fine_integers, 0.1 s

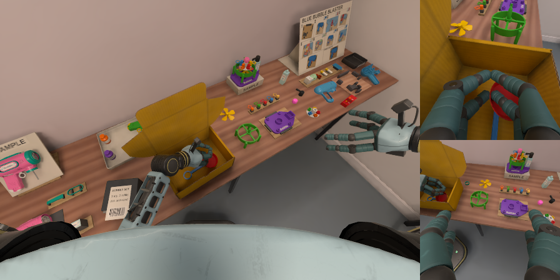R 386 -385 307, 59 49 -64, 64 -77 0, 112, tips 19 -66 131, 19 66 131, -19 66 131, -19 -66 131. L 429 14 76, 53 -57 -64, -73 -68 1, 0, tips 19 7 131, 19 -6 131, -19 -7 131, -19 9 131. Base. Head 0 60. Camera 118 -2 711, 50 0 -87, 0 -100 0
38574,-38502,30692,-24532,-8930,-11519,11170,1857,-6586,13115,1857,6574,13119,-1857,6574,13119,-1857,-6570,13121,42943,1385,7585,23572,-10165,11085,0,1857,737,13057,1857,-575,13074,-1857,-660,13128,-1857,913,13108,0,0,0,10,10454

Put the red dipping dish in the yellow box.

38581,-38472,30697,-24531,-8949,-11524,11170,1857,-6583,13117,1857,6567,13123,-1857,6567,13123,-1857,-6567,13123,44031,-202,4929,23634,-10236,11060,0,1857,633,12960,1857,-274,12880,-1857,-160,12920,-1857,375,12890,1,-4,0,17,10451
